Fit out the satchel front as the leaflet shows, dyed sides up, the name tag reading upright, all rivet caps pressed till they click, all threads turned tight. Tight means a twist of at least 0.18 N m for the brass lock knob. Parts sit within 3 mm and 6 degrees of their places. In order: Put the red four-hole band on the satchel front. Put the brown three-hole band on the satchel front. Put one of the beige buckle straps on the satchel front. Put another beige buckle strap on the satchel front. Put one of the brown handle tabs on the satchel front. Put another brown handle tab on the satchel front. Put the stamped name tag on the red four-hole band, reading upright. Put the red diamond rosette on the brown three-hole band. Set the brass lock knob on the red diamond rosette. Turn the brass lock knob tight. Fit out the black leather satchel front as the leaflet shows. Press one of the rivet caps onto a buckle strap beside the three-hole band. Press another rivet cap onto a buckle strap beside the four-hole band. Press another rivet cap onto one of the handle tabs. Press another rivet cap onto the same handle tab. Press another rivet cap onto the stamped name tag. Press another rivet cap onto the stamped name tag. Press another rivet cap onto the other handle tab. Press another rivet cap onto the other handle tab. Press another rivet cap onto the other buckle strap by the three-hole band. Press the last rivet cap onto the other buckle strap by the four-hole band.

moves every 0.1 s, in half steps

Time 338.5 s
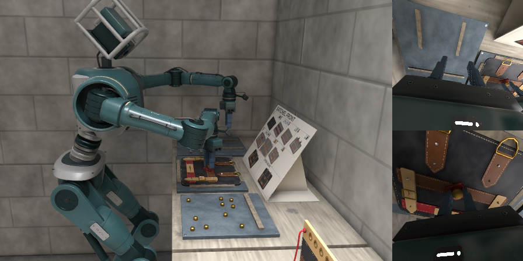C515 R514627574501600500547499412025e497570502 L538603648500600500506500400048e471547680

R500500500501618502500
R500500500501618502500
R498500501501618502500
R498500501500618500500
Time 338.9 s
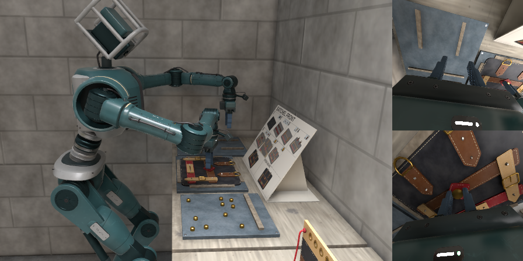C515 R514627574501600500463500407025e496574502 L538603648500600500506500400048e471547680

R498500501500616500500
R498500501500596500500
R498500501500570500500
R498500501500538500500
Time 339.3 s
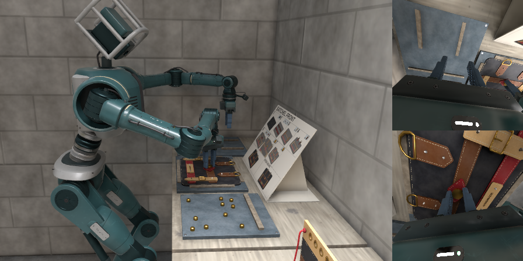C515 R514627574501600500415501447025e495577503 L538603647500600500506500400048e471547680

R500500500500514500511
hold
hold
hold
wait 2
